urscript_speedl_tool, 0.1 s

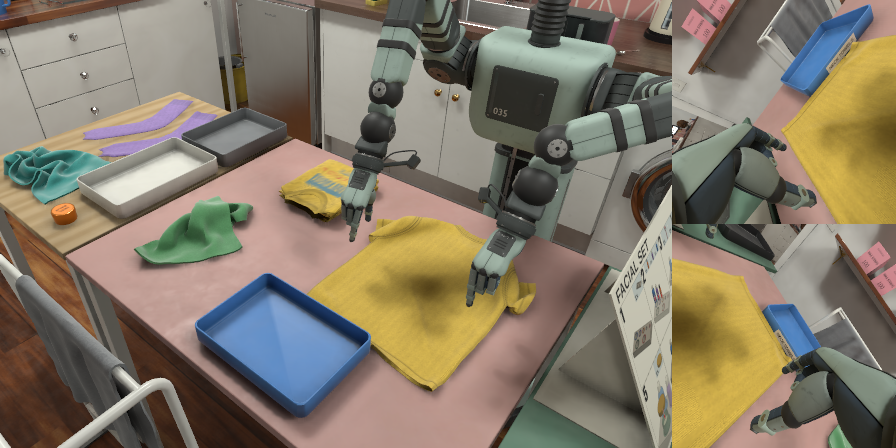R 51 633 854, 0 100 1, -46 0 -89, 44, tips 13 1 106, 13 78 106, 5 36 62, -9 34 55. L 257 631 665, 0 100 0, 67 0 74, 41, tips 12 -3 106, 12 -76 107, 5 -36 61, -8 -34 55. Base. Camera 1534, 0 59 81, 100 0 0

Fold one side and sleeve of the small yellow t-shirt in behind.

speedl(in_tool([0.005, -0.100, 0.003, -0.01, -0.01, -0.39]), a=5) # right
rq_move(113) # right
set_thumb([0.000, 0.010, -0.001]) # right
set_index([0.000, -0.014, -0.001]) # right
set_middle([0.000, 0.000, 0.000]) # right
set_ring([0.000, 0.000, 0.000]) # right
speedl(in_tool([-0.003, 0.101, 0.002, 0.01, 0.01, 0.12]), a=5) # left
rq_move(119) # left
set_thumb([0.000, -0.017, 0.003]) # left
set_index([0.000, 0.017, 0.002]) # left
set_middle([0.000, 0.000, 0.000]) # left
set_ring([0.000, 0.000, 0.000]) # left
set_base([0.000, 0.000, 0.00])
